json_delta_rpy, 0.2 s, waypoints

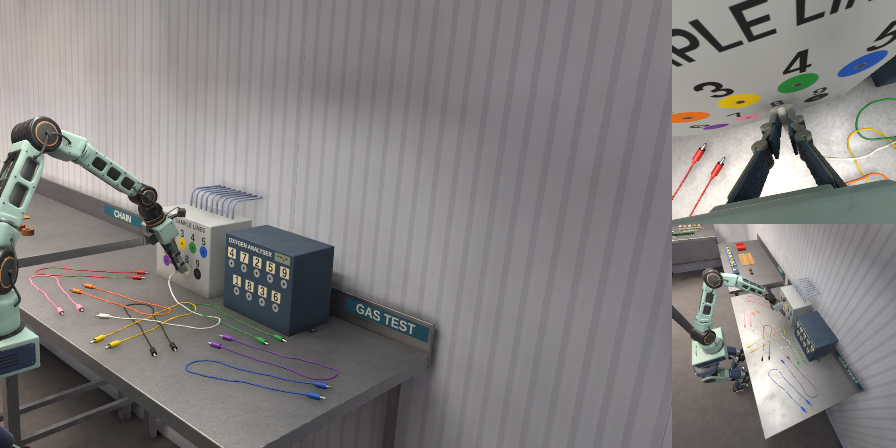R 651 126 86, 48 -1 -88, -3 -100 0, 12. Base. Camera -485 -1447 741, 75 62 -24, 65 -76 8

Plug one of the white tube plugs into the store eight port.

{"arm": {"position": {"x": -2.1, "y": -0.6, "z": 1.1}, "rotation": {"roll": 0.1, "pitch": -0.5, "yaw": -0.2}, "grip": 0.00}}
